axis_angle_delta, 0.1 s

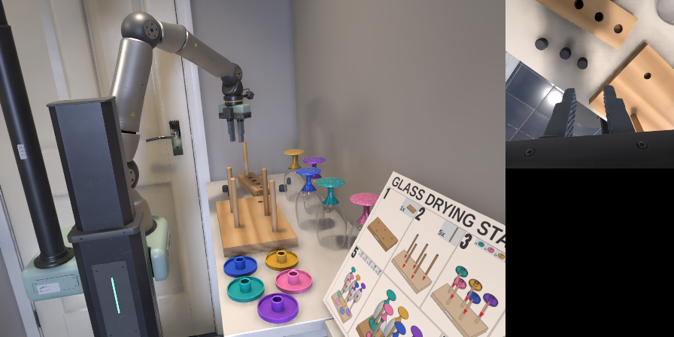R 350 -365 229, 0 0 -100, -72 -69 0, 29. Base. Camera -923 -211 489, 95 -15 -28, -18 -98 -8

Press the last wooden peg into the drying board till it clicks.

position: 5.1 -1.5 -0.3; rotation: -0.57 -0.82 0.11 0.4
base: 0.0 0.0 0.0
